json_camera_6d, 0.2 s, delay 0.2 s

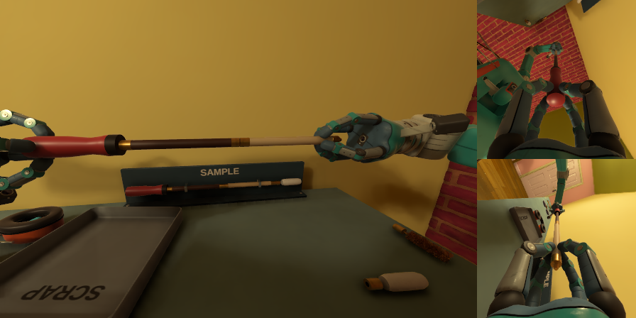R 141 -31 264, -99 5 -15, -14 -65 74, 7, tips 0 -11 122, 11 0 122, 0 9 121, -9 0 121. L -260 -13 209, 99 -6 13, -13 9 99, 21, tips 0 14 121, 15 0 121, 0 -20 122, -18 0 122. Base. Camera 1092, 0 -97 -24
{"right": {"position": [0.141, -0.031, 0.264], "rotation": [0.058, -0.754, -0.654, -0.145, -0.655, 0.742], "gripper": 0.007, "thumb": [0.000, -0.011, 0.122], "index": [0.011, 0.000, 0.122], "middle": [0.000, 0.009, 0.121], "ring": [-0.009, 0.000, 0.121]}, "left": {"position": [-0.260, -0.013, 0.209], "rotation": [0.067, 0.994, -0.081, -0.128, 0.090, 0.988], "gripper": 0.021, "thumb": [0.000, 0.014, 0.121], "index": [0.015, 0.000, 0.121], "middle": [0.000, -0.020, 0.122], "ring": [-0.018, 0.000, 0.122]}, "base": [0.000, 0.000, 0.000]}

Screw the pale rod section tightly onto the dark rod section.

{"right": {"position": [0.142, -0.031, 0.264], "rotation": [-0.074, -0.992, 0.106, -0.145, 0.116, 0.983], "gripper": 0.000, "thumb": [0.001, 0.020, 0.095], "index": [-0.030, -0.001, 0.078], "middle": [0.001, -0.029, 0.082], "ring": [0.029, -0.001, 0.082]}, "left": {"position": [-0.261, -0.016, 0.210], "rotation": [-0.068, 0.641, 0.764, -0.133, -0.765, 0.630], "gripper": 0.006, "thumb": [-0.002, -0.004, 0.109], "index": [-0.018, -0.009, 0.094], "middle": [-0.007, 0.024, 0.081], "ring": [0.025, -0.007, 0.081]}, "base": [0.000, 0.000, 0.000]}
